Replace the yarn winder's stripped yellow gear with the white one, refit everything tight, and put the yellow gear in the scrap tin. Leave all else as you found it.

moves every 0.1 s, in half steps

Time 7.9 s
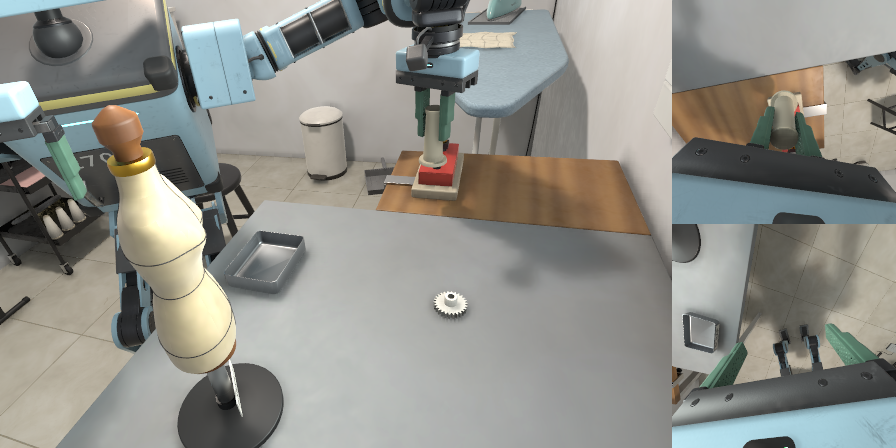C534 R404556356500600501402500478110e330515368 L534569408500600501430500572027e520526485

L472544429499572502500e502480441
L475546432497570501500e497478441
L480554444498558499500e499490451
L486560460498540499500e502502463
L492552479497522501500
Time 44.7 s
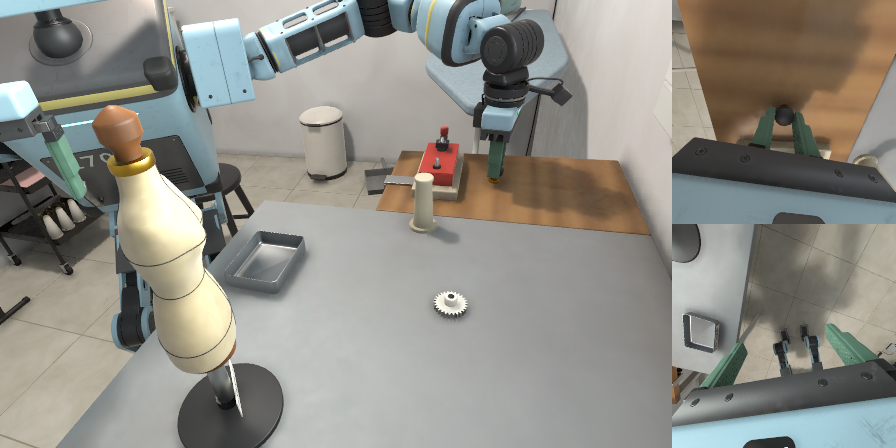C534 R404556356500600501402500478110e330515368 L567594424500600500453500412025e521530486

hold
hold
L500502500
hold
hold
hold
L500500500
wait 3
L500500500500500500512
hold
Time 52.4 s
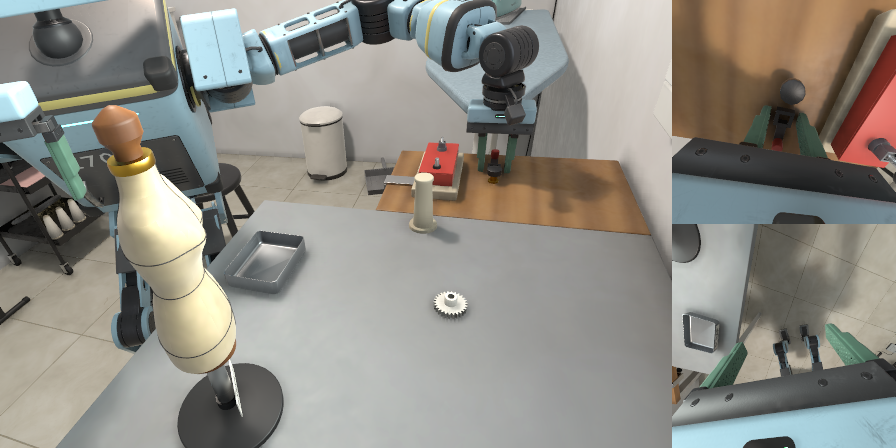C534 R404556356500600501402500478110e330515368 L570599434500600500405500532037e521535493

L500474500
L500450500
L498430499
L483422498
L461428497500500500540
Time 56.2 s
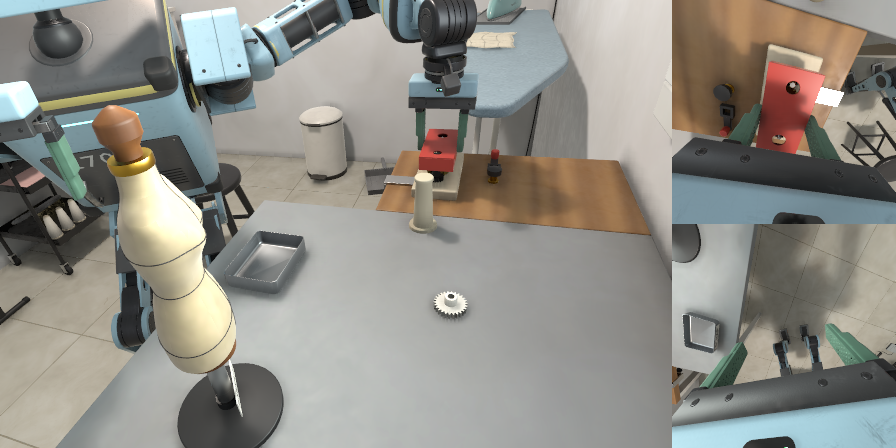C534 R404556356500600501402500478110e330515368 L543582432500600499405500532059e514523503

L512434493
L527460482502498501500
L544488472
L564514460501500498500
L574526451
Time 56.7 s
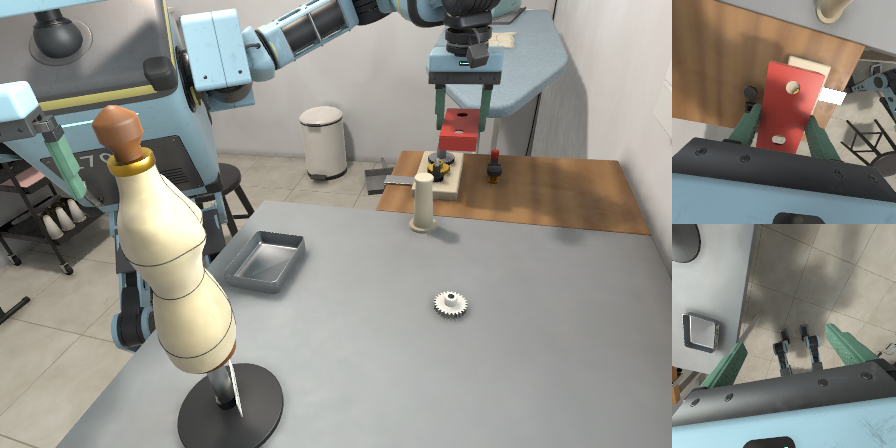C534 R404556356500600501402500478110e330515368 L552574426500600500405500531059e518527494

L562528459
L544522472e519538456
L536516480e508506466
L537514482e504486464
L538514481500498500500e498472462
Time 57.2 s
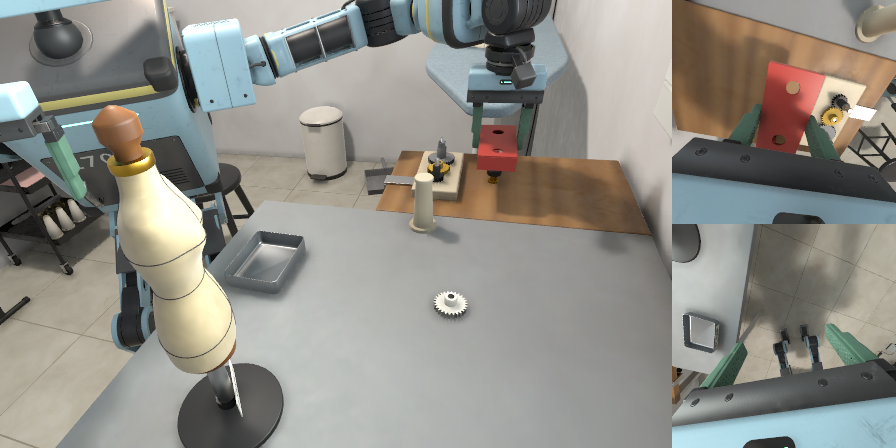C534 R404556356500600501402500478110e330515368 L565579418500600500405500532059e523535482

L543516476
L546520473
L548520474e494472430
L548530474e493488426
L545544475e498512426
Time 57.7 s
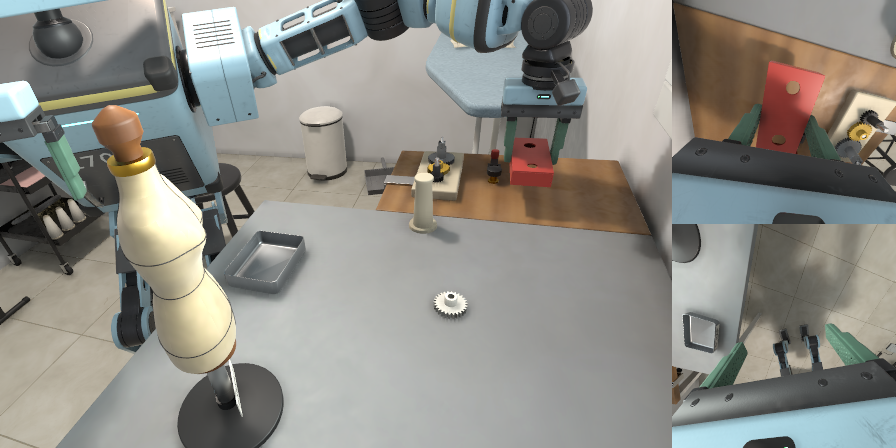C534 R404556356500600501402500478110e330515368 L576585410499600500405499531059e522527464

L533554482501500498500
L517548493
L504534500
L499522502
L500512500
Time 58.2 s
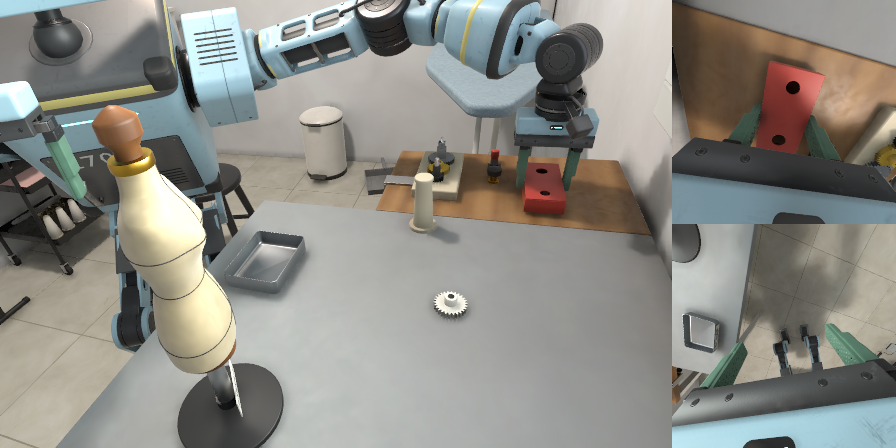C534 R404556356500600501402500478110e330515368 L581596407500600500405500532059e522532457

L500506500
hold
hold
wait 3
L500504500
hold
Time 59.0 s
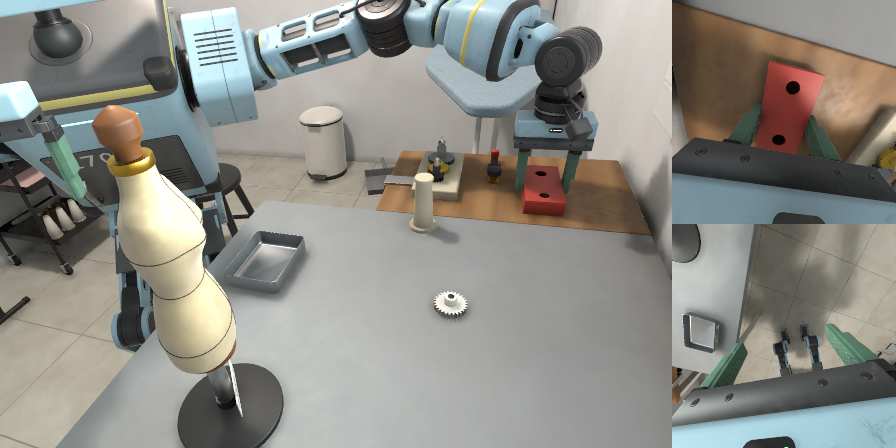C534 R404556356500600501402500478110e330515368 L581597407500600500405500531059e522533457

hold
hold
L502502501500500500516
hold
L500502500
hold
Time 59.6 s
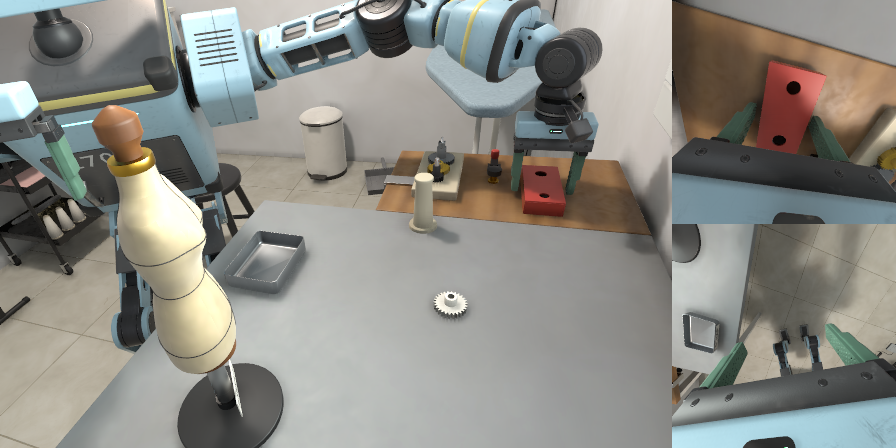C534 R404556356500600501402500478110e330515368 L581597407500600500405500531075e522533457

L500494500
L500486500
L500468500
L497448501
L489438504
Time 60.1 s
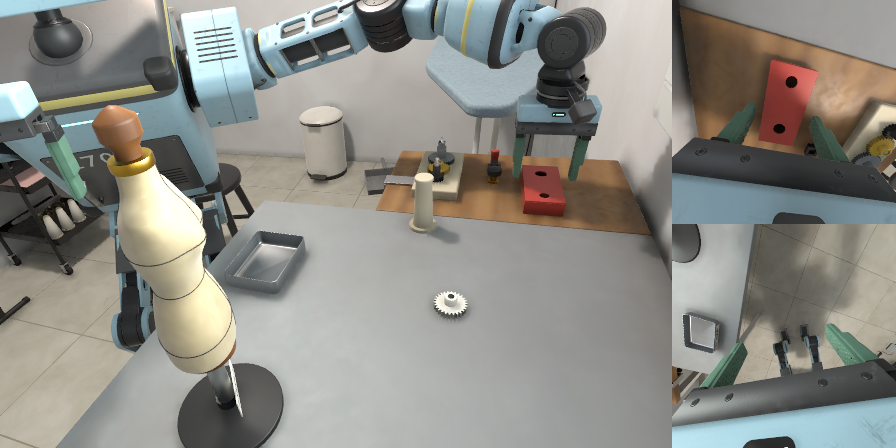C534 R404556356500600501402500478110e330515368 L580588407500600500405500531075e522530458

L477440511
L462456519502500501460
L449476527502500501460
L444492529500500500465
L446498525
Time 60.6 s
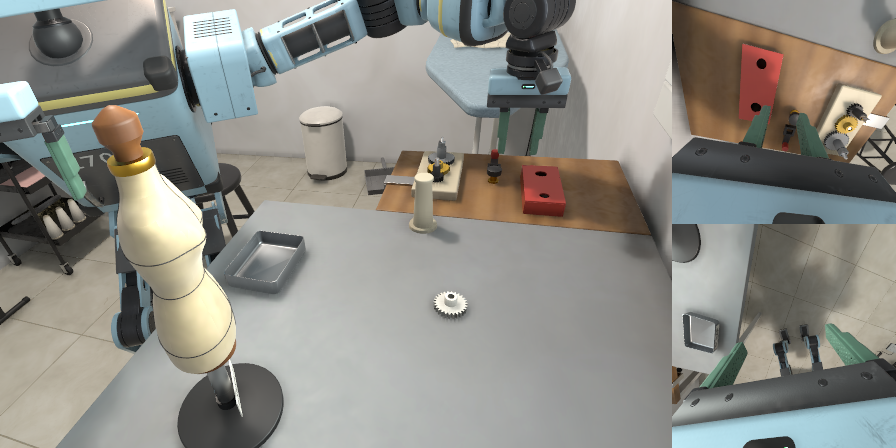C534 R404556356500600501402500478110e330515368 L569580414501600500405501531032e522528474

L450498520
L453500520e497516547
L455500520499502502500e491492542
L447496528e482466547
L436496536e474452554
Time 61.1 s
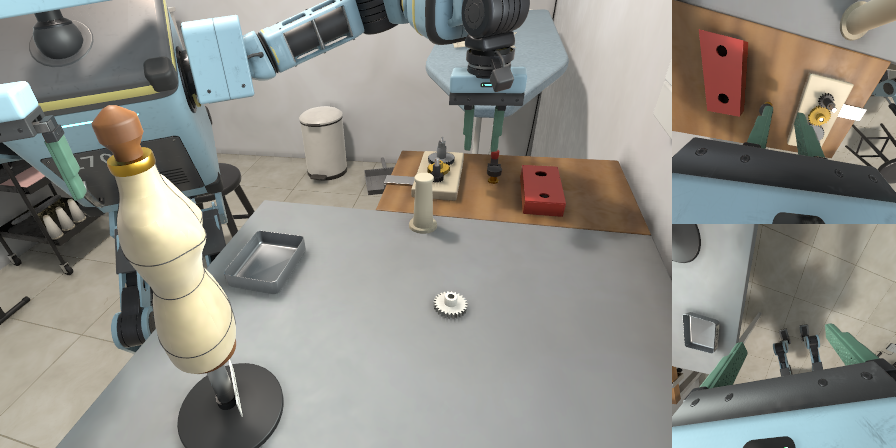C534 R404556356500600501402500478110e330515368 L556580421501600500405501531032e521529488

L430502540
L433508539
L444512533
L466516519
L485516508
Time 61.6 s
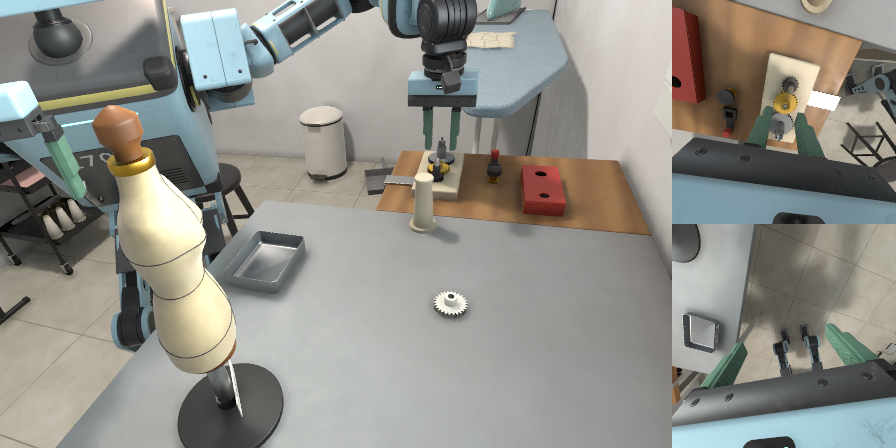C534 R404556356500600501402500478110e330515368 L542583429501600500405501531032e514520500

hold
L500502500
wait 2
L501508498
L501516498
L500526500
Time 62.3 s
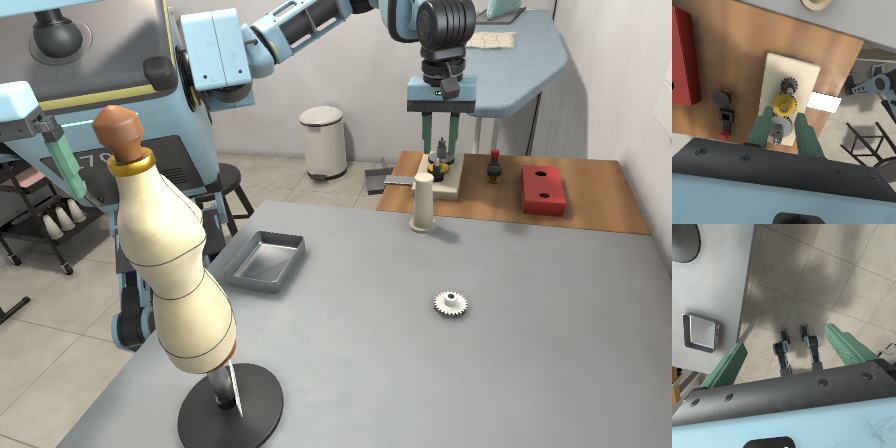C534 R404556356500600501402500478110e330515368 L542584429500600500405500531032e514520500

L500532500
L498528499
L500518500
L500508500
hold
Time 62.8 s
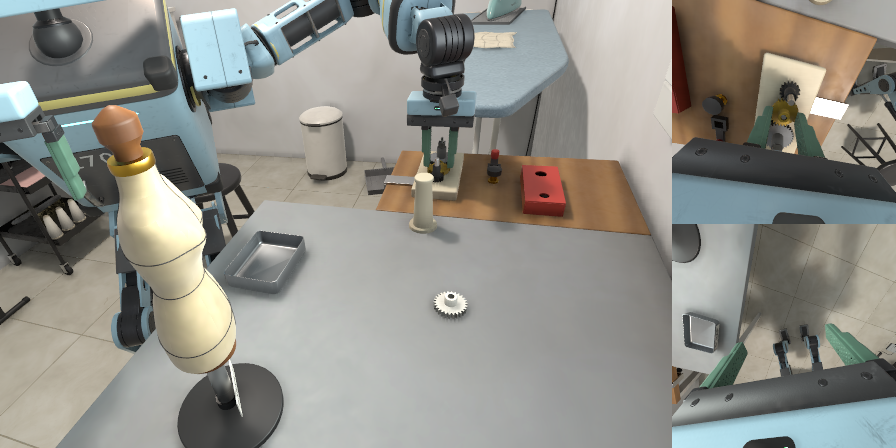C534 R404556356500600501402500478110e330515368 L542591429500600500405500531032e515522499

L500500500
L500500500500500500479
hold
L500500500
hold
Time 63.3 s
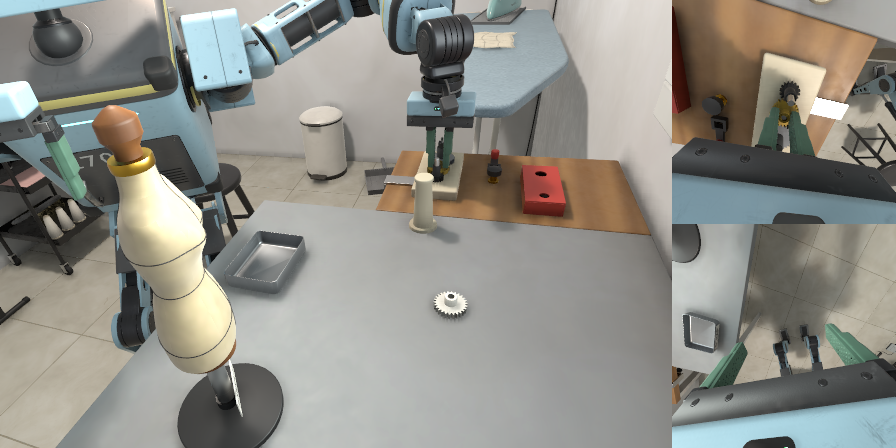C534 R404556356500600501402500478110e330515368 L542591429500600500405500531015e515522499

hold
L500500500500500500495
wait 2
L500490500
L500476500
L502452496
L507438490
L517444475
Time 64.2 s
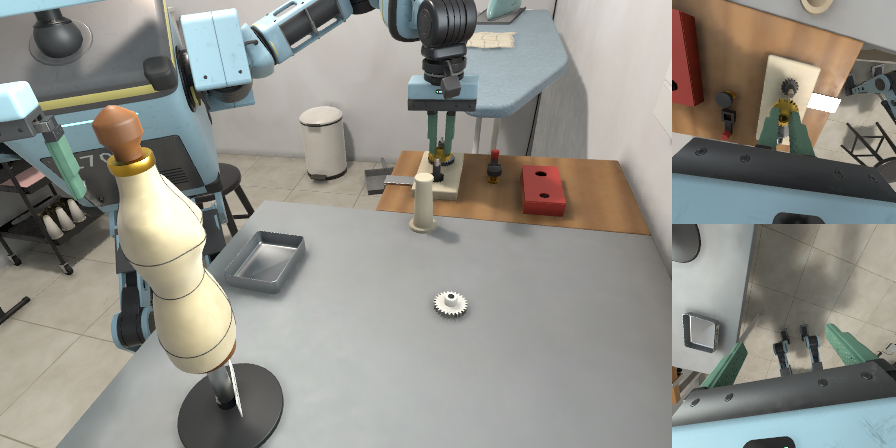C534 R404556356500600501402500478110e330515368 L542582428500600500405500531015e514520499

L526460455
L530480446
L530494446e527530444
L529500449e520520445
L531508450500498500500e513510444
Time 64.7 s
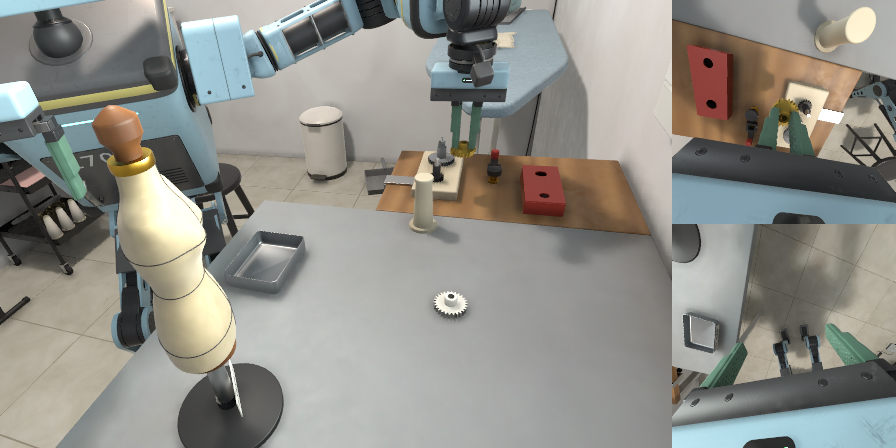C534 R404556356500600501402500478110e330515368 L549576415500600500405500531015e520527486

L531522450e506492441
L531534450e500480440
L521554461e502494454
L511574477
L506570492
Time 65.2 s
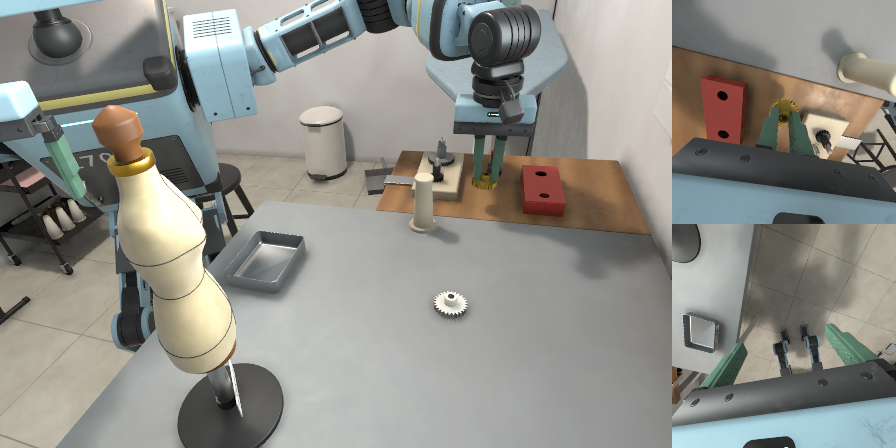C534 R404556356500600501402500478110e330514368 L555588404499600501405499531015e522526473

L503552499
L498532499
L498520499
hold
hold
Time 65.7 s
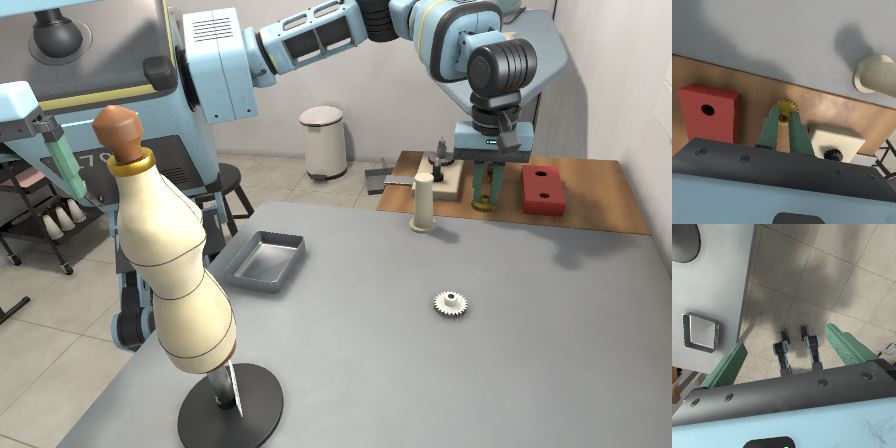C534 R404556356500600501402500478110e330515368 L556597403500600500405500531015e523529472

L499504502
L499506502
hold
hold
L500500500
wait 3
L500500500500500500514
hold
hold
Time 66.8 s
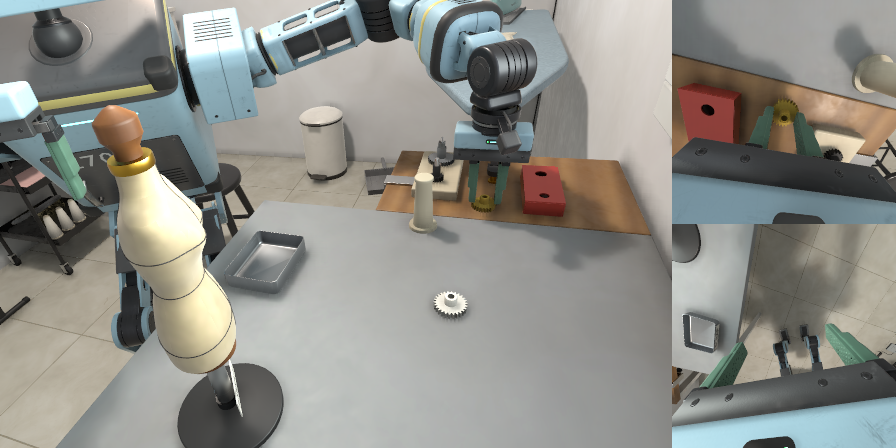C534 R404556356500600501402500478110e330515368 L556597403500600500405500531029e523529472

hold
L500496500
L500488500
L497474496
L494458486
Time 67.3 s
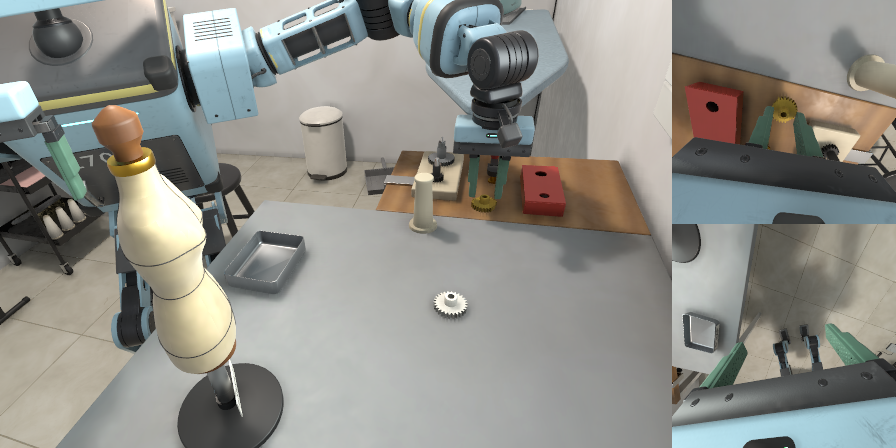C534 R404556356500600501402500478110e330515368 L556594403500600500405500531029e522528472

L486454469500500500503
L476470444501500498500
L467488422
L459498409
L456502401
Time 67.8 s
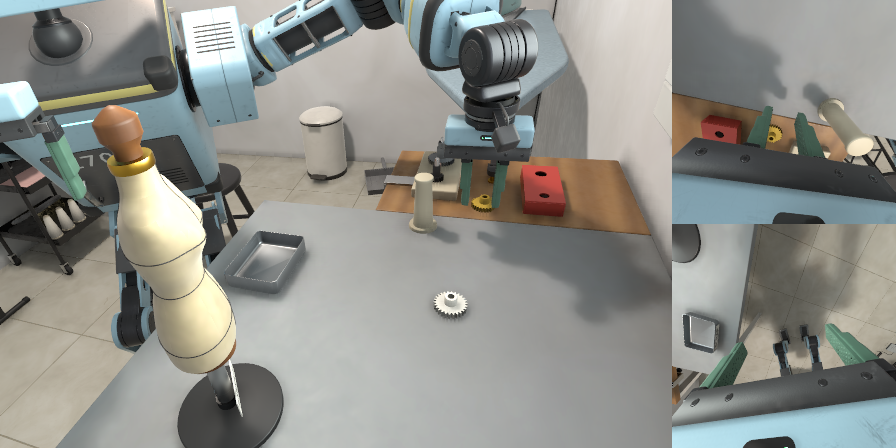C534 R404556356500600501402500478110e330515368 L547588384500600501405500531032e518520457

L455502399
L455502399
L455502401
L456504403498500499500
L459502409
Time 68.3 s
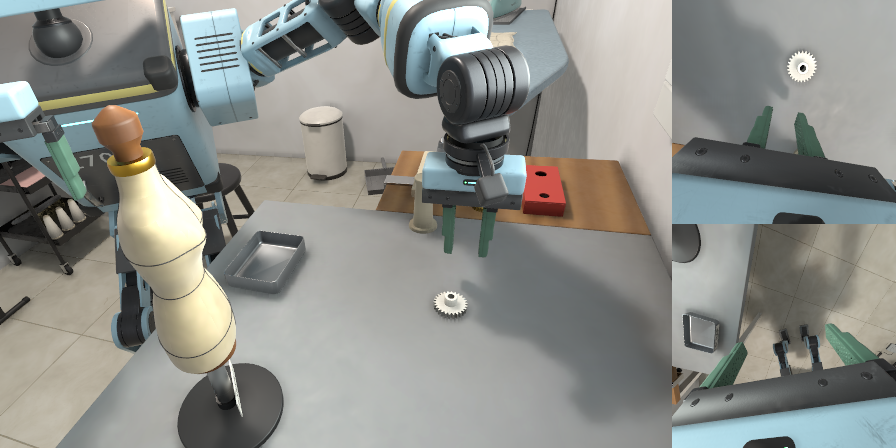C534 R404556356500600501402500478110e330514368 L534589357500600500405499532032e509520431

L467502426e471530435
L478502449e484532459
L489502472
hold
hold
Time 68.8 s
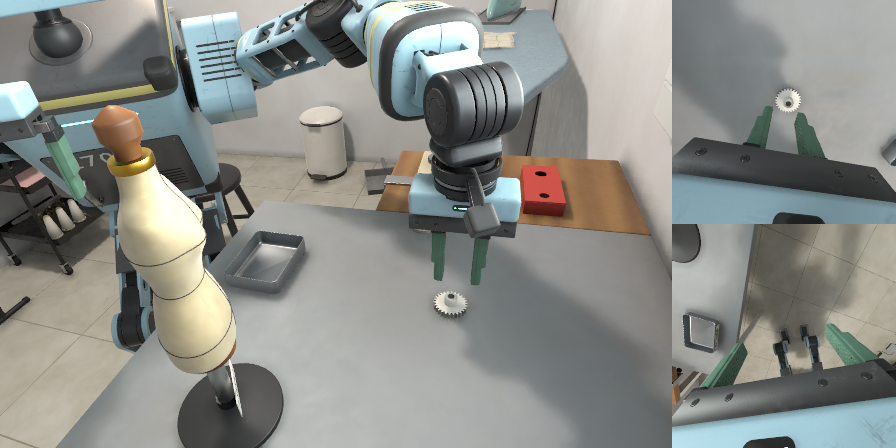C534 R404556356500600501402500478110e330515368 L529589348499600500405499532032e504526420

hold
hold
L497508496
L494516495
L492528494501500498500
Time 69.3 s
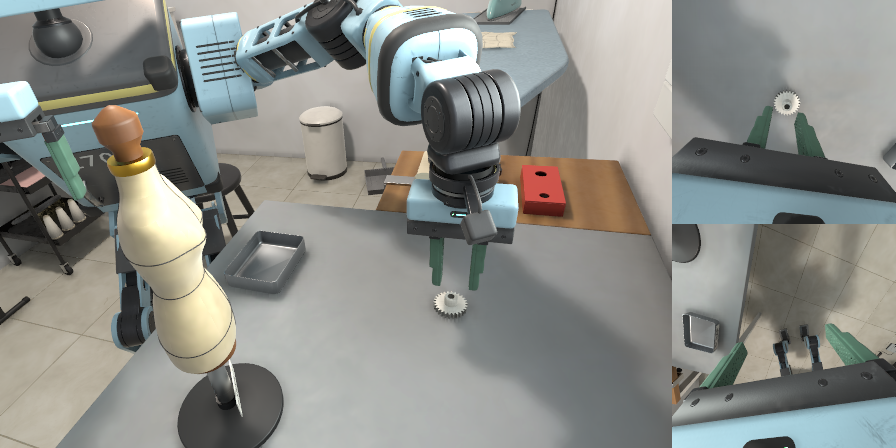C534 R404556356500600501402500478110e330515368 L528592347500600500405500532032e504527420

L490534493
L493532497e505518498
L498522499e508518502
L500510500e505510503
hold
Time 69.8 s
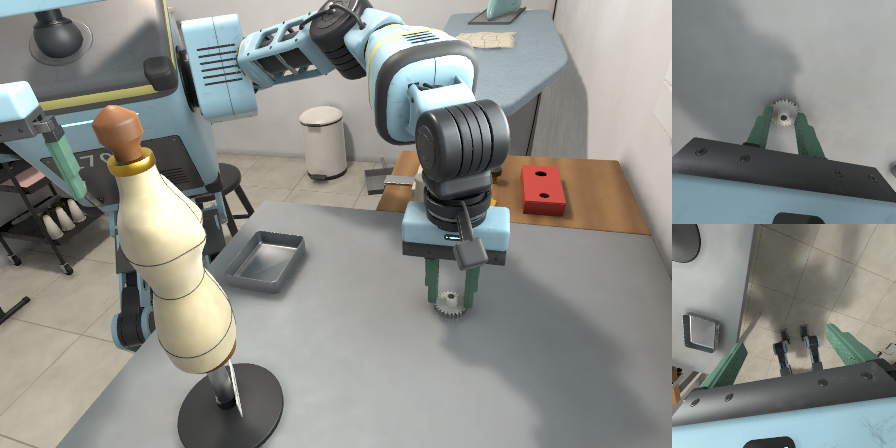C534 R404556356500600501402500478110e330515368 L527598346500600500405500531032e505530420

hold
L500500500500500500478
hold
hold
hold
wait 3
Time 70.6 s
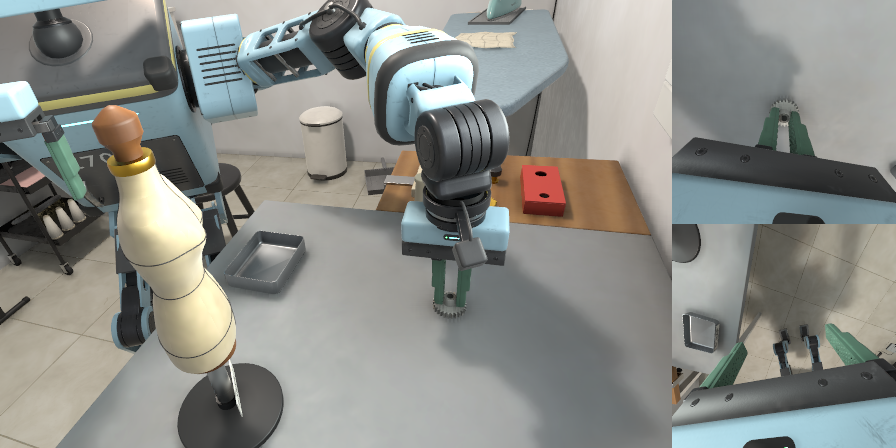C534 R404556356500600501402500478110e330515368 L527598346500600500405500531015e505530420

Le494490499
Le487482494
Le487484494
L502500501e488486492
L502496501e487484494
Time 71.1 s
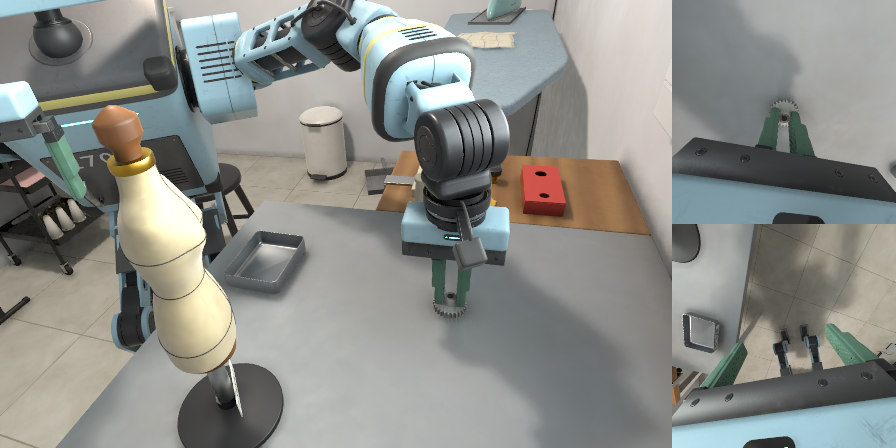C534 R404556356500600501402500478110e330515368 L527598346500600501405500531015e502527418

L502486501e496490500
L499470497e501494507
L501444498e502490510
L501420503
L502404514500498500500
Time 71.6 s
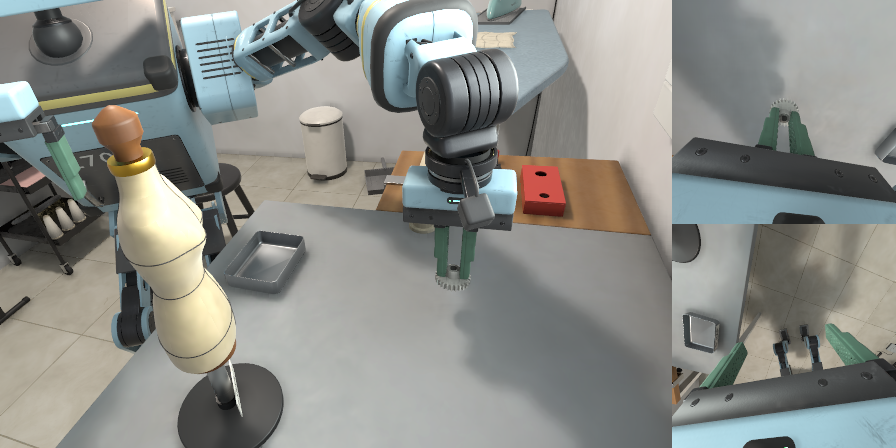C534 R404556356500600501402500478110e330514368 L527583347500600500405500531015e502523419

L504404529
L508426557499498502500
L514454582
L516480601501496503500
L517494608502496501500
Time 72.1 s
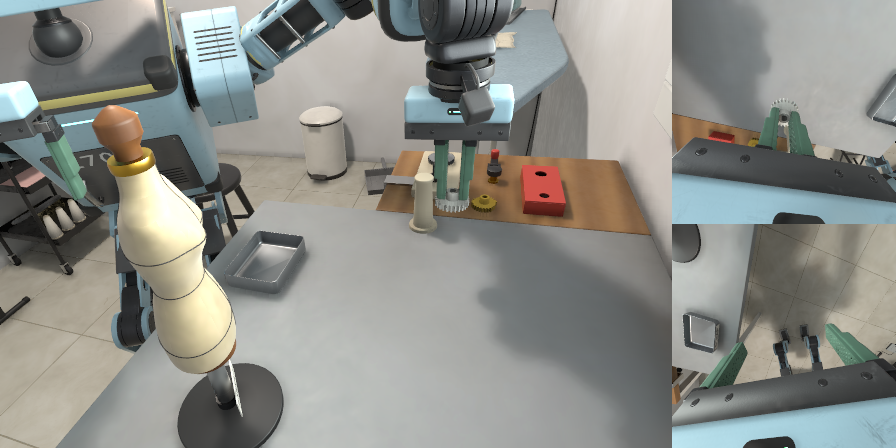C534 R404556356500600501402500478110e330514368 L531569367500600500404500529015e509513438

L516502610502496501500e539496614
L516502610502496501500e533508611
L518502611502496501500e532528613
L517502608e529544610
L515502598502498501500e523550595
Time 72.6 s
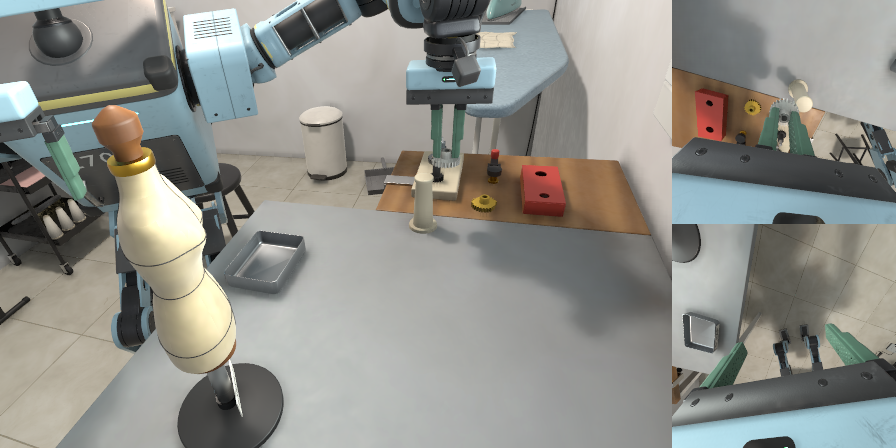C534 R404556356500600501402500478110e330515368 L536569396500600499403500526015e518518469

L514502587502496501500e519560580
L511502574e515566565
L511502561e511558547
L509500551e504540538
L509500546e498520537
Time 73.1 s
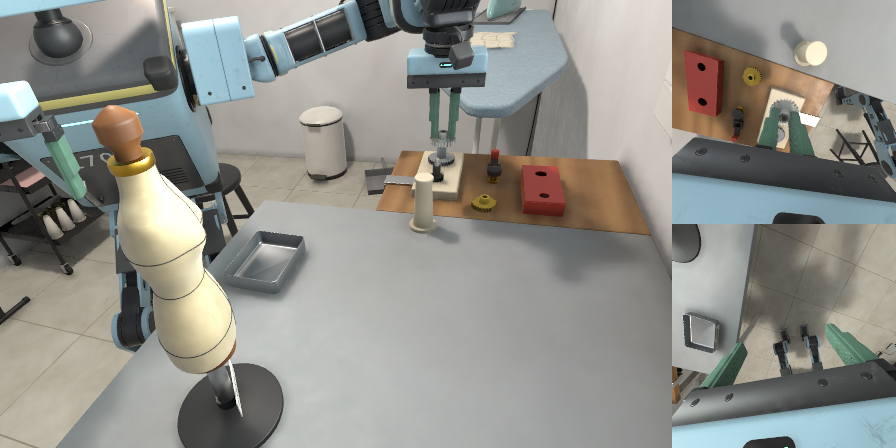C534 R404556356500600501402500478110e330515368 L539569413500600499403500524015e522533486

L509500546e489492541
L510510554500498500500e477462553
L511526565500496500500
L509548560
L504568538
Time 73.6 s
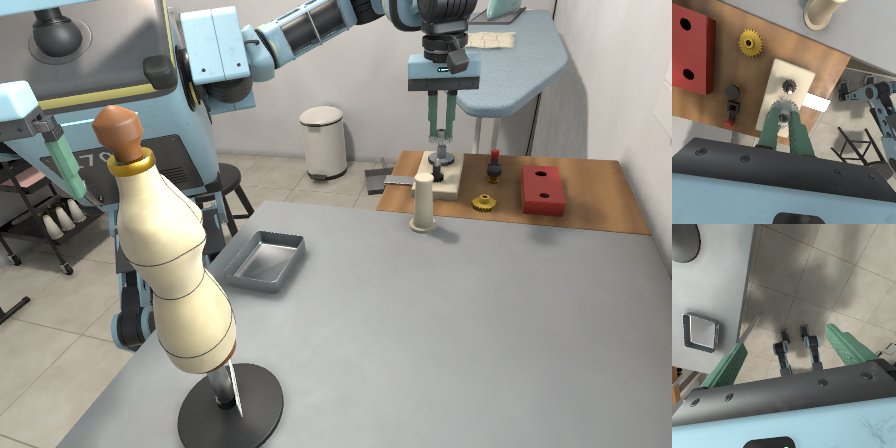C534 R404556356500600501402500478110e330514368 L542577428500600499402500522015e516526500

L503568517
L502550505
L500526500
L498510499
hold
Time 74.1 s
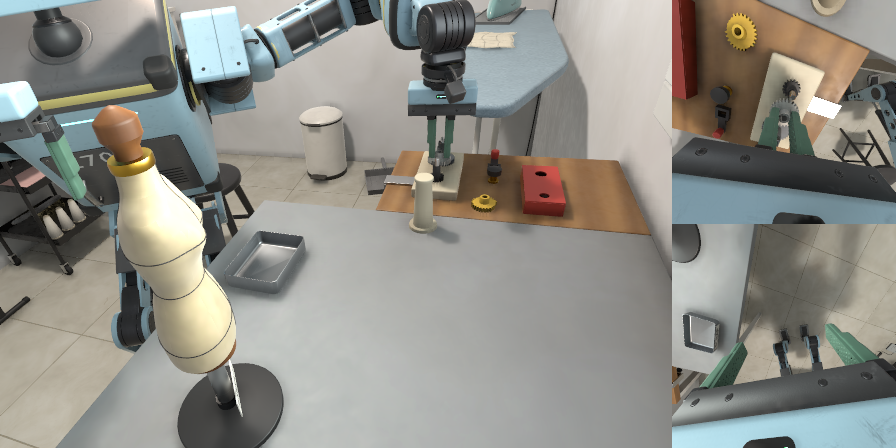C534 R404556356500600501402500478110e330514368 L542586429500600500402500522015e516526501

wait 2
L500502500
L500506500
L499512502
L499512502
L500510500
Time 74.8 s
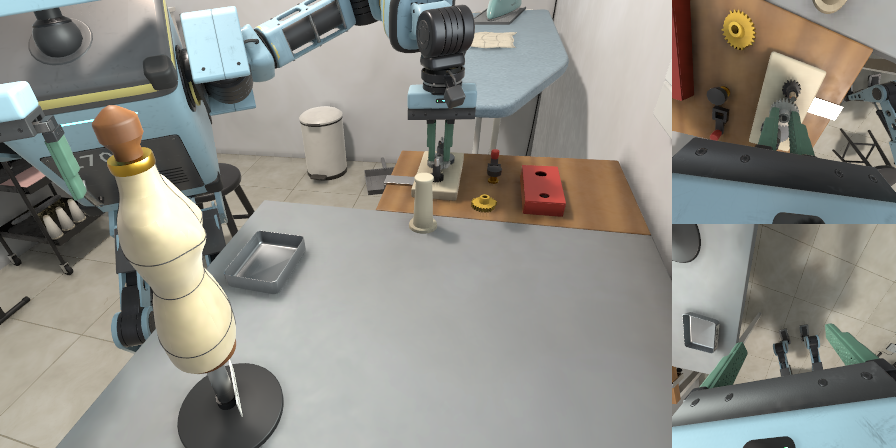C534 R404556356500600501402500478110e330514368 L542588429500600500402500522015e516527501

L500510500
L500512500
L500512500
L500510500
L500506500
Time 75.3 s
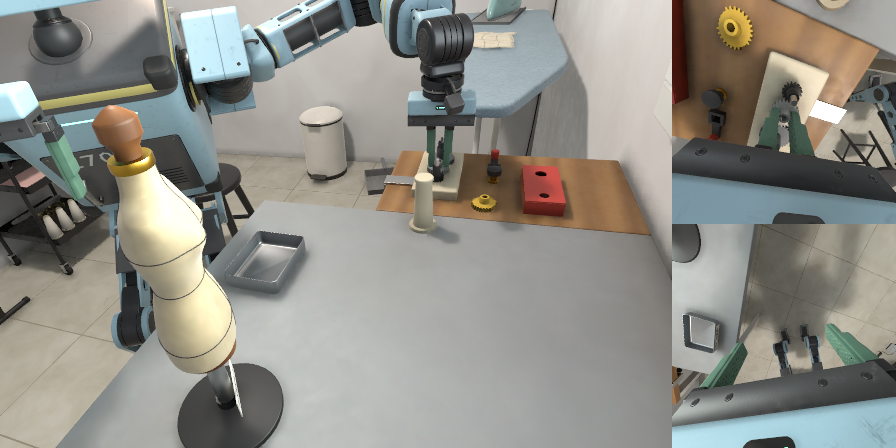C534 R404556356500600501402500478110e330514368 L542591429500600500402500522015e516527501

hold
hold
L500500500500500500514
hold
hold
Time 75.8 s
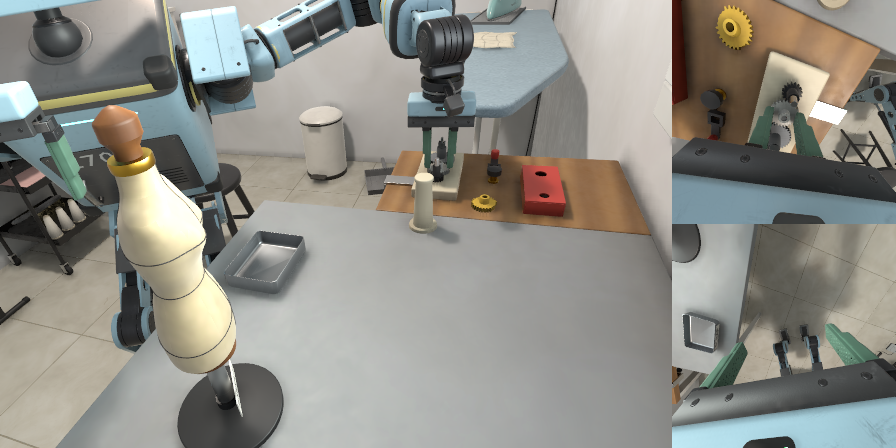C534 R404556356500600501402500478110e330514368 L542591429500600500402500522029e516527501

hold
L500496500
L502486501
L504472500
L514456498500498500500
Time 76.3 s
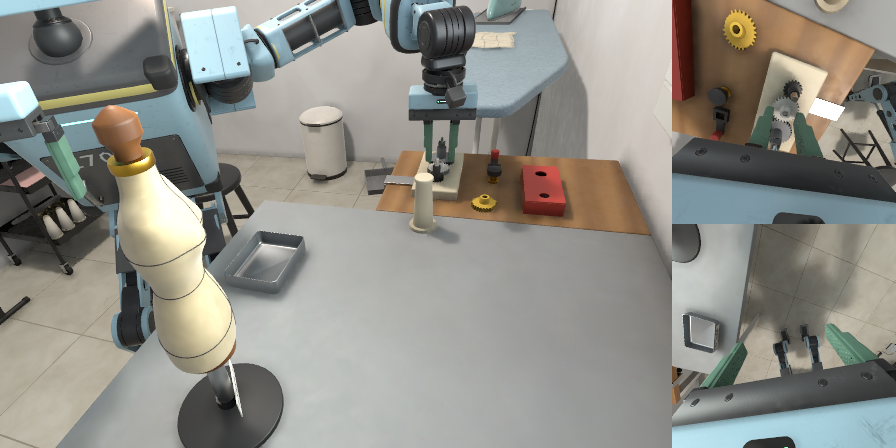C534 R404556356500600501402500478110e330514368 L543587429500600500402500522029e516527501

L531450495502496501540
L560462491502492501540
L584480487500492500540
L591490486500492500528
L581494488500492500500
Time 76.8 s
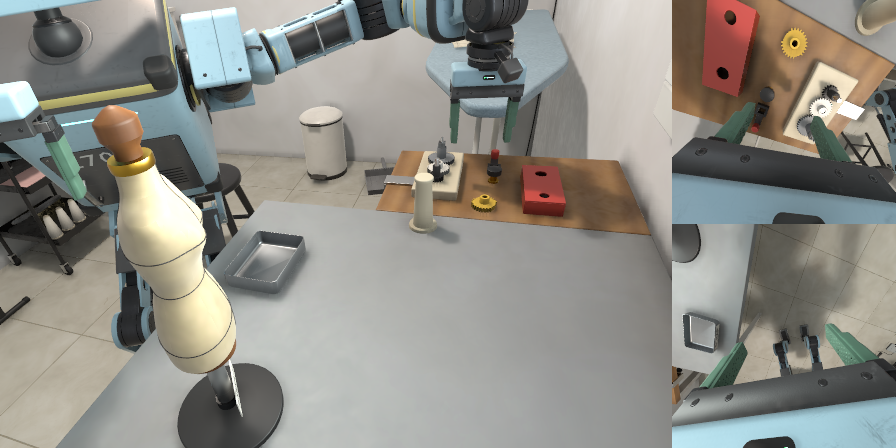C534 R404556356500600501402500478110e330514368 L561579426499600500401499515078e521533493

L559498493501494498500
L535500497501496498500
L514500498
hold
hold
hold
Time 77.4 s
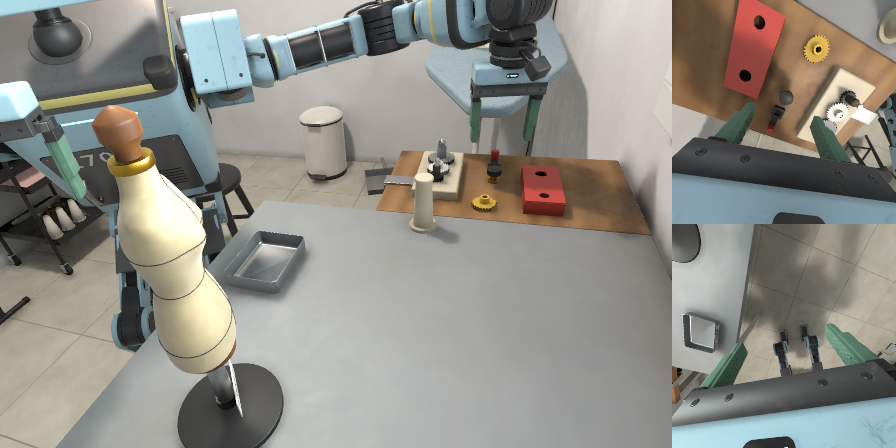C534 R404556356500600501402500478110e330514368 L567579426499600500401499513078e523541486

B498503497
B494509490
B489517482
B485524474
B482530469
